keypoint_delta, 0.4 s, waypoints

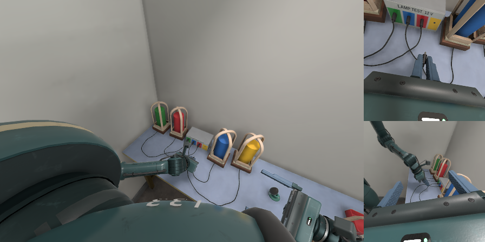R 229 401 129, -77 7 63, 55 -43 72, 110. L 57 603 356, 40 72 57, 82 -1 -57, 10. Base. Head 31 42. Camera 675, 0 67 74, 100 0 0

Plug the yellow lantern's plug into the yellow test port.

R500500500 L561513547484500512499500498 B500500500
